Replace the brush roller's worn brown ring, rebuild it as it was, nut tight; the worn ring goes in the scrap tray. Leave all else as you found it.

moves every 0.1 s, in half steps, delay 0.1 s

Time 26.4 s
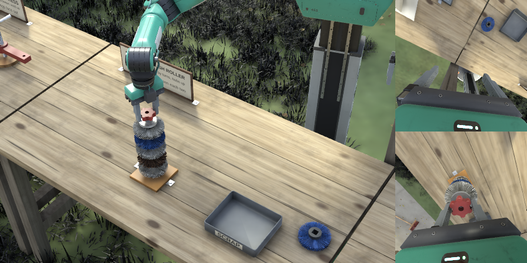C543 R449814605500600500583500555048e460771696 L634761569501600501406500533110e725718582

R501500501500430500490
R501500501500404500490
R503500503500390500490
R503500503500386500500
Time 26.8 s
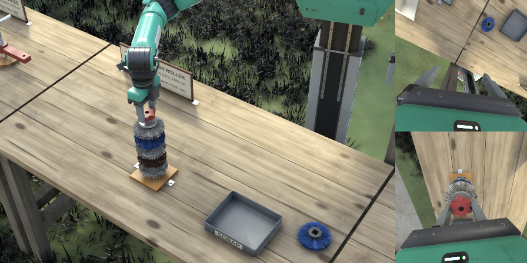C543 R449814605500600500543500590048e459769697 L634761569501600501406500533110e725719582

R503500503500386500500
R503500503500386500500
R503500503500386500500
R503500503500386500500
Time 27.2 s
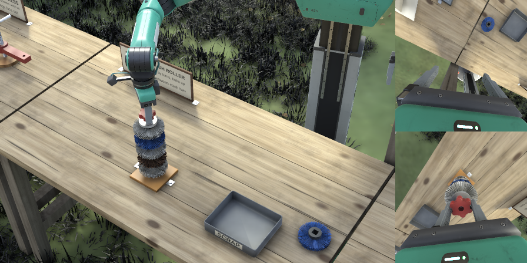C543 R449814604500600500462500593048e457765697 L634761569501600501406500533110e725719582

R503500503500386500500
R503500503500386500500
R503500503500384500500
R501500504500386500500
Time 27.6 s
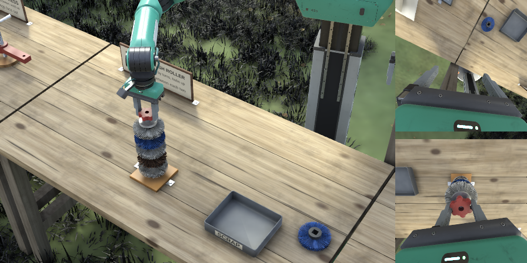C543 R450814604500600500406500535048e456761698 L634761569501600501406500533110e725719582

R501500504500386500500
R501500504501386501500
R501500504501386501500
R501500504501386501500
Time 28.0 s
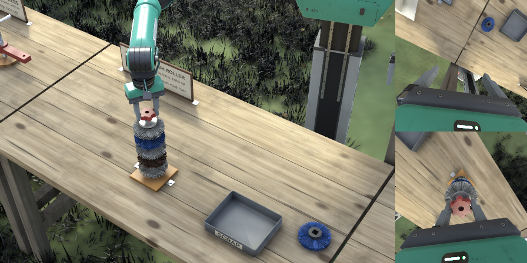C543 R450814604500600500411500454048e455758698 L634761569501600501406500533110e725719582

R501500504501386501500
R501500504501386501500
R501500504501386501500
R501500504501386501500
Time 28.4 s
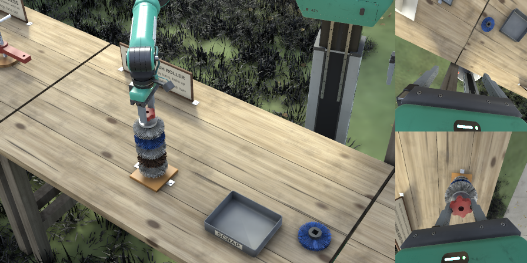C543 R450813604500600500464500407048e454756698 L634761569501600501406500533110e725719582

R500500503501386501500
R500500503501384501500
R500500503500386500500
R500500503500394500500
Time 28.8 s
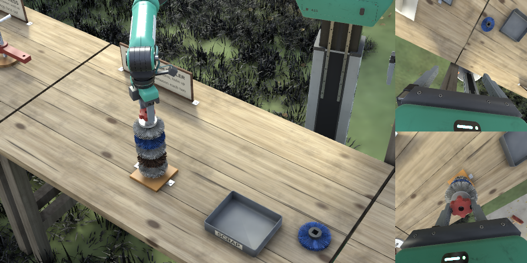C543 R450813605500600500555500416048e453754698 L634761569501600501406500533110e725719582

R500500503501408501500
R501500501500444500500
R501500501500478500500
hold
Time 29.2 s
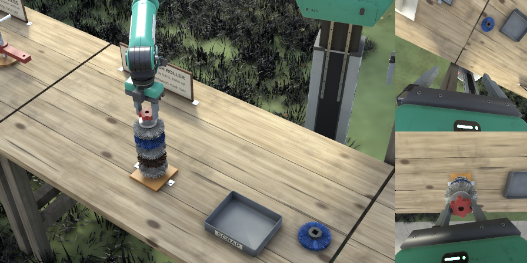C543 R450813605500600500590500456048e453752698 L634761569501600501406500533110e725719582

hold
R501498501500502500512
R501498501500508500500
R501498501500536500500
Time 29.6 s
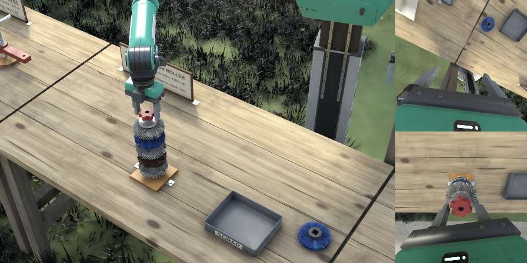C543 R450813605501600500590500456060e453752698 L634761569501600501406500533110e725719582

R501496501499568501500
R501496501499594501500
R503496503500608500500
R503498503500614500500
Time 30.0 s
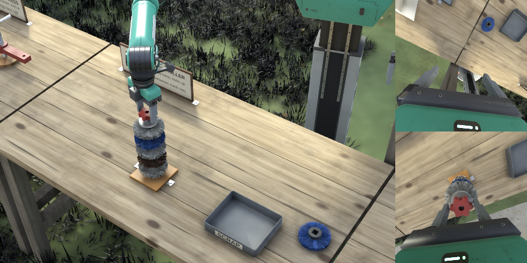C543 R449813605500600500563500423060e453753698 L634761569501600501406500533110e725719582

R501500501500614500500
R501498501500614500500
R501498501500614500500
R501498501499614501500e507520493
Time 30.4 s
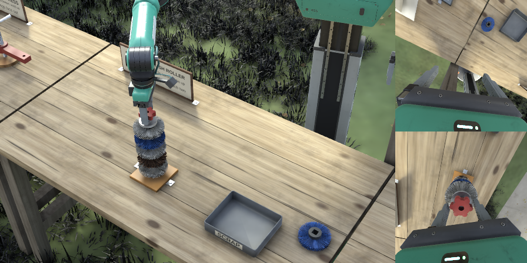C543 R450813605500600500475500403060e453755698 L634761569501600501406500533110e725719582

R501498501499614501500
R504498502500614500500
R501498501500614500500
R501498501500614500500
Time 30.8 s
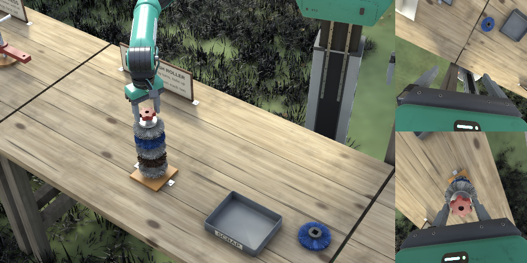C543 R450813605500600500412500453060e455758698 L634761569501600501406500533110e725718582

R501498501500614500500
R503498503499614501500
R503498503499614501500
R503498503500614500500
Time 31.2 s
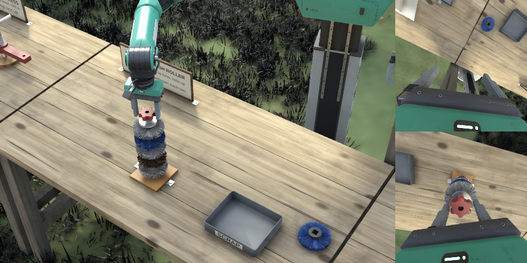C543 R450814605500600500406500533060e455760698 L634761569501600501406500533110e725718582

R501498501500614500500
R501498501500614500500
R501498501500614500500
R501496501500614500500
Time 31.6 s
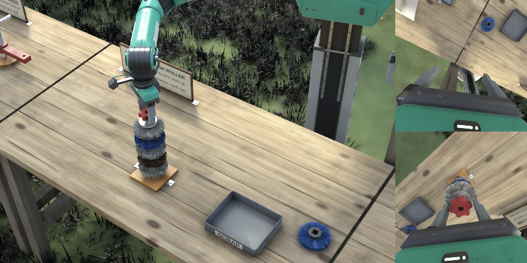C543 R450814605500600500452500588060e457763698 L634761569501600501406500533110e725718582

R503498503500614500500e512526489
R501498501500614500500
R501498501501612501500
R501498501501606501500
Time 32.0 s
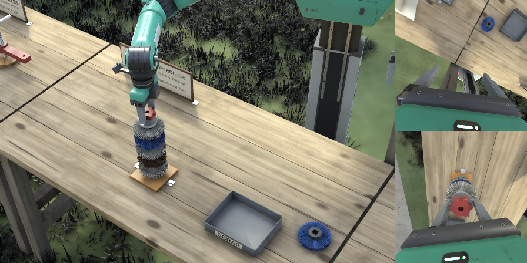C543 R449813605500600500542500591060e458768697 L634761569501600501406500533110e725719582

R501498501500592500500
R503500503500556500500
hold
hold
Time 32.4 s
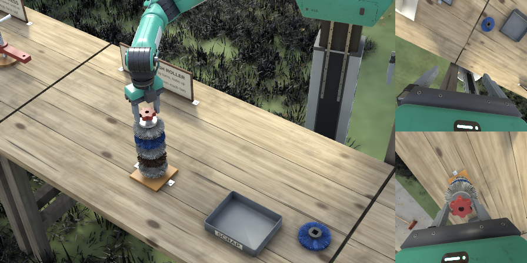C543 R449814605500600500583500556060e460771696 L634761569501600501406500533110e725719582

R501496501
hold
hold
R501498501500500500460
R501498501499500501460
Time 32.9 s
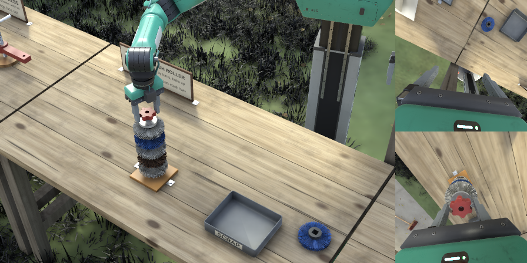C543 R449814605500600500582500557060e460771696 L634761569501600501406500533110e725719582

R501498501499500501460
R501498501500500500490
R501498501500482500490
R501498501500448500490
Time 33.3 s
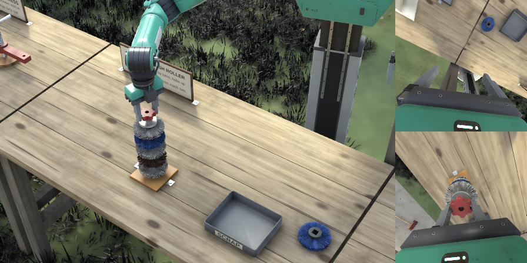C543 R449814605500600500582500557048e460771696 L634761569501600501406500533110e725719582

R501498501500416500500
R501498501500398500500
R501498501500388500500
R503498503500386500500
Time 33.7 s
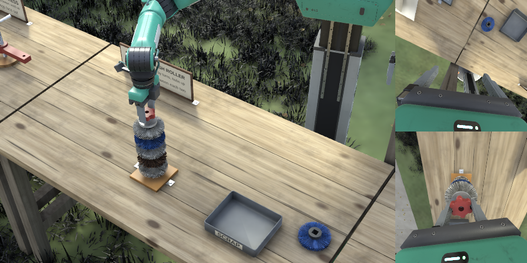C543 R449813604500600500533500594048e459768697 L634761569501600501406500533110e725719582

R503498503500386500500
R503498503500386500500
R503498503500386500500
R503498503500386500500
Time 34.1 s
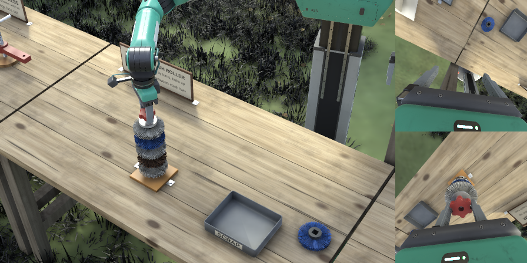C543 R449813604500600500452500588048e457763698 L634761569501600501406500533110e725719582

R503498503500386500500
R503498503501386499500
R503498503501386499500
R501498504500386500500
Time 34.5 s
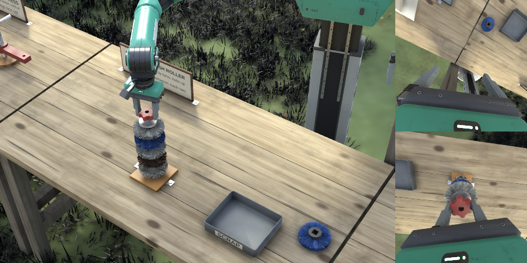C543 R450813604500600500403500524048e455760698 L634761569501600501406500533110e725719582

R501498504501386501500
R501498504501386501500
R501498504501386501500
R501498504501386501500
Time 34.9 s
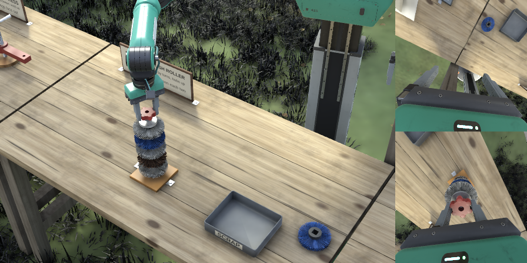C543 R450813604500600500417500444048e454757698 L634761569501600501406500533110e725719582

R501496504501386501500
R501496504501386501500
R501496504501386501500
R501496504501386501500
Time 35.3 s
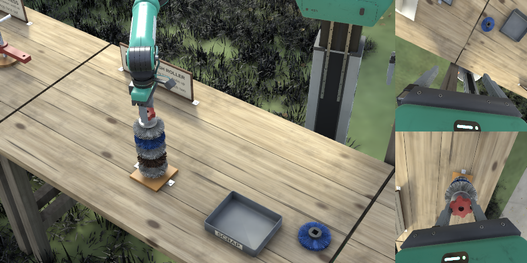C543 R450813604500600500485500401048e454755698 L634761569501600501406500533110e725719582

R500494503501386501500
R500494503501386501500
R500494503500390500500
R501494501500398500500
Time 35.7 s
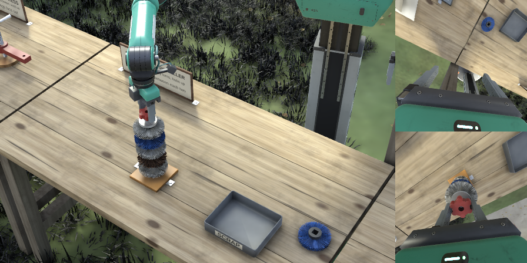C543 R450813605500600500563500422048e453753698 L634761569501600501406500533110e725719582

R501494501500426500500
R501496501501464501500
hold
hold
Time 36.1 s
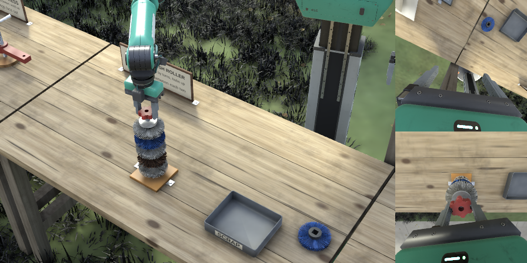C543 R450813605500600501590500456048e453752698 L634761569501600501406500533110e725719582

hold
R504480502
R507464505
R518456508499508501500
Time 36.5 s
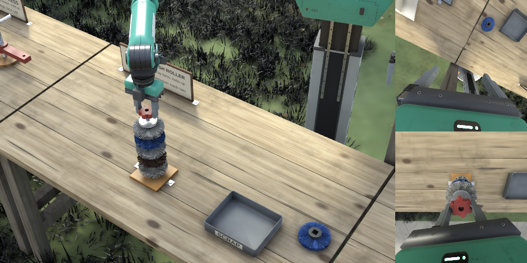C543 R450810604500600501590500456048e453752698 L634761569501600501406500533110e725719582

R535462515500516500500
R556478520500526500500
R568494525500534500500
R574514525500536500500
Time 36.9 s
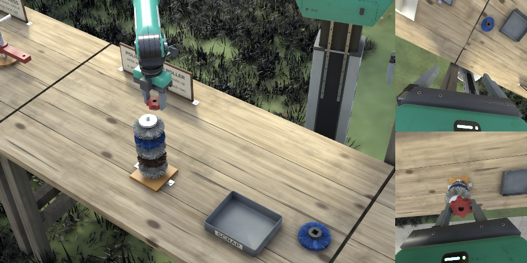C543 R458805607499600500583501444048e452749700 L634761569501600501406500533110e725719582

R571528525499536499500
R564546523499536499500
R558560520500538500500
R558566520500538500500
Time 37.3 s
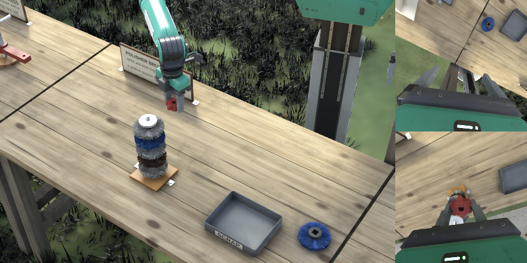C543 R472812612500600500565500424048e452751703 L634761569501600501406500533110e725719582

R558566520500538500500
R556564520500536500500
R556566520500536500500
R557566521500538500500
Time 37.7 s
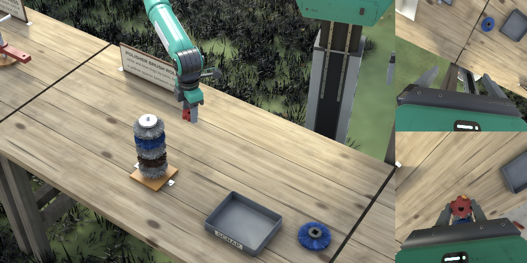C543 R484826616500600501542501409048e454758703 L634761569501600501406500533110e725719582

R558566520500538500500
R556564520497538500500e521548497
R557566521497536500500
R557566521500536500500
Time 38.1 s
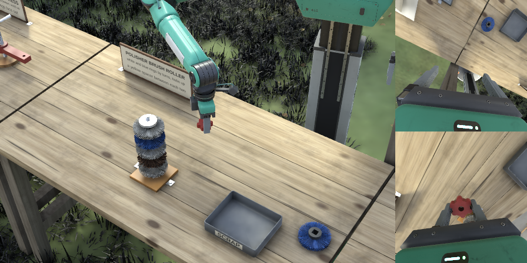C543 R496841620500600500515500401048e458766703 L634761569501600501406500533110e725719582

R557564519500538500500
R557564519500538500500
R556566520500536500500
R550568520500532500500
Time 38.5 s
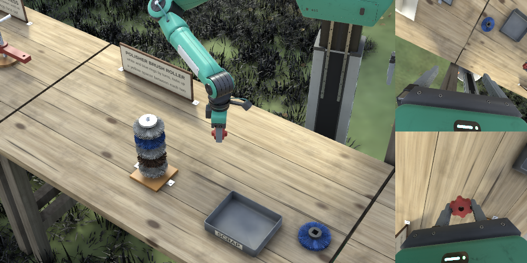C543 R508855624500600501488501401048e463777703 L634761569501600501406500533110e725719582

R542572516499528501500
R528576510499518501500
R512576505500508500500
R503558503
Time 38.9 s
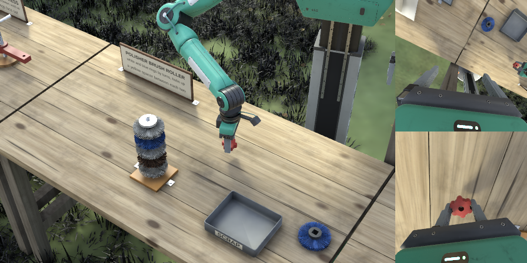C543 R516871627500600501471501404048e470787702 L634761569501600501406500533110e725719582

R500534503
R501514501
hold
hold
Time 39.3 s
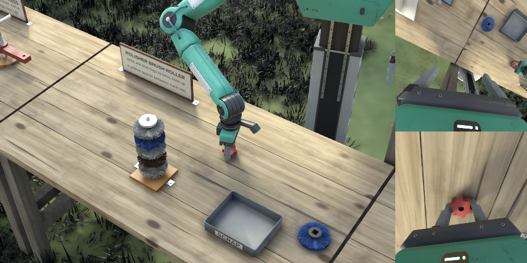C543 R516877627500600501471501404048e472790702 L634761569501600501406500533110e725719582

hold
R500498500
hold
hold
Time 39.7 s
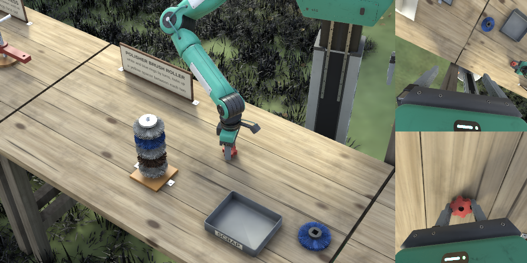C543 R516877626500600501471501404048e472790702 L634761569501600501406500533110e725719582

hold
R500500503500500500530
hold
hold
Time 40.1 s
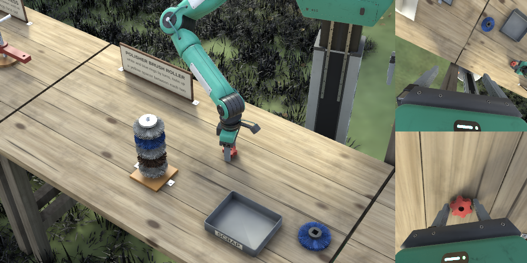C543 R516878626500600501471501404070e472790702 L634761569501600501406500533110e725719582

hold
R501496501
R501482501
R500464503
R496438504497502500500
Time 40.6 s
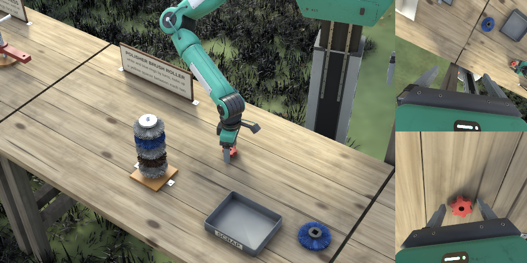C543 R516876626500600501471501404078e472789702 L634761569501600501406500533110e725719582

R487416504496504496500
R466410504492508488500
R443418506488512481500
R427426506486516478500
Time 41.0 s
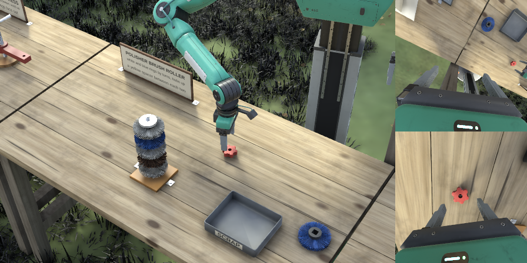C543 R512861627504600497468499405078e466781706 L634761569501600501406500533110e725719582

R422428506484518477500
R422430506483518475500
R422428506483516475500
R420428504483516475500
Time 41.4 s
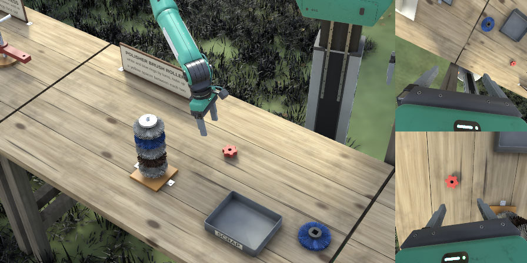C543 R498848628517598487457495410078e457762719 L634761569501600501406500533110e725719582

R420428504483518475500
R422428506483518475500
R422426506483518475500
R423426504484518474500
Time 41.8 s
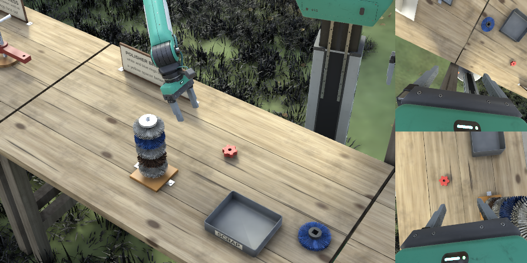C543 R479831628533589470444493418078e453742730 L634761569501600501406500533110e725719582

R422426500484518474500
R421434487483518475500
R419444473483518475500
R420458456482516474500
